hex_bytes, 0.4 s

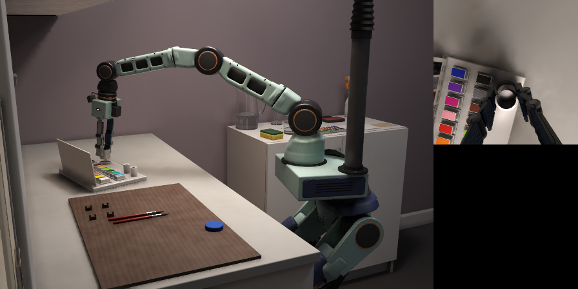R -406 413 1632, -13 99 4, 35 1 94, 36. Base. Camera 482, 0 24 97, 100 1 0

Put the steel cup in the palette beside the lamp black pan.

7FA803833800800800CE6800800800
